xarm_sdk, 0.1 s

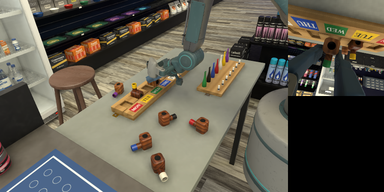R 614 138 90, 79 20 -59, -20 98 6, 37. Base. Camera -75 642 559, 69 -47 -55, -60 -80 -8
arm.set_servo_cartesian([613.6, 138.4, 89.7, 174.2, 53.9, -173.1])
arm.set_gripper_position(348)
base.move(0.0, 0.0, 0.0)

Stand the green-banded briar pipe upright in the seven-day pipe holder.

arm.set_servo_cartesian([624.7, 145.7, 85.1, 177.5, 58.8, -165.9])
arm.set_gripper_position(259)
base.move(0.1, 0.0, 0.0)
